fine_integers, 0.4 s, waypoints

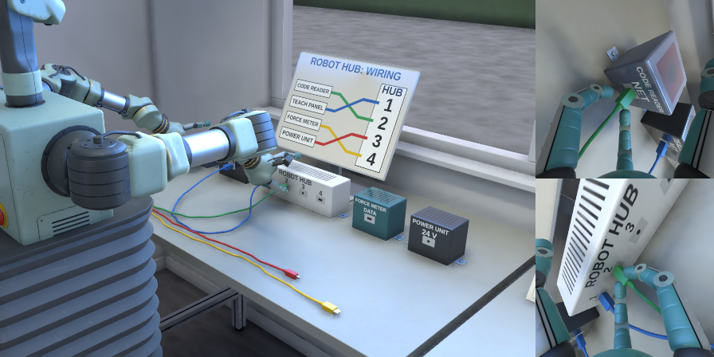R 717 38 51, 71 0 -71, -71 3 -71, 69, tips 0 -101 135, 13 -1 144, -13 0 144. L 720 447 50, 71 -3 -70, 70 -1 71, 92, tips 0 108 131, 23 -13 146, -24 -13 146. Base. Camera -387 -1048 692, 65 67 -37, 72 -70 0
71683,3847,5130,-17352,17829,-7218,6921,0,-10129,13450,1315,-93,14367,-1333,-50,14357,71955,44693,5036,17639,17290,7130,9226,0,10847,13076,2342,-1333,14637,-2351,-1322,14636,0,0,0

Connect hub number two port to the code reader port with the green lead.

71738,3773,5079,-17347,17839,-7222,8389,0,-10475,13365,2383,524,14198,-2373,582,14097,71961,44660,5013,17638,17292,7134,9183,0,10816,13106,2318,-1335,14643,-2330,-1324,14641,13,-2,-1
